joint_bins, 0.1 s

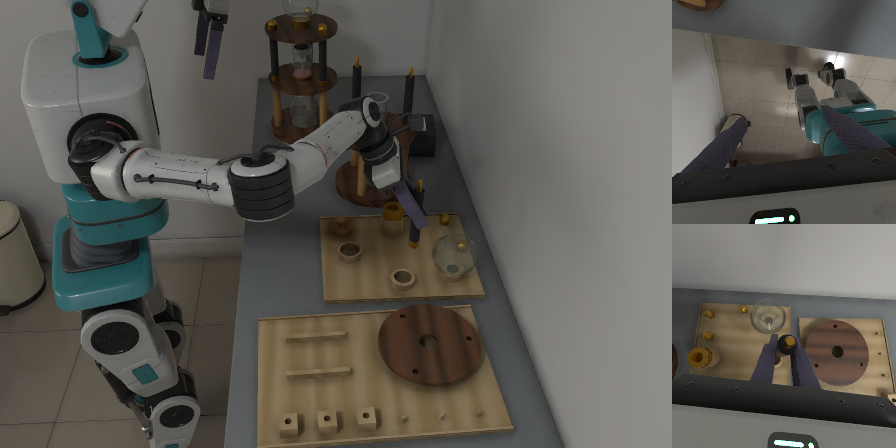R joints 105 47 -107 95 -109 73 -106, 612 -300 204, 46 -19 -87, -37 -93 0, 21. L joints 128 58 -97 116 -46 110 -115, 284 250 344, -26 0 -97, 0 -100 0, 128. Torso joints 401. Base. Camera 138 -1186 984, 25 74 -63, 95 -31 0

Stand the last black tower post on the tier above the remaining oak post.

128 121 132 128 131 127 122 26 128 128 128 128 128 128 128 255 128 128 128 128
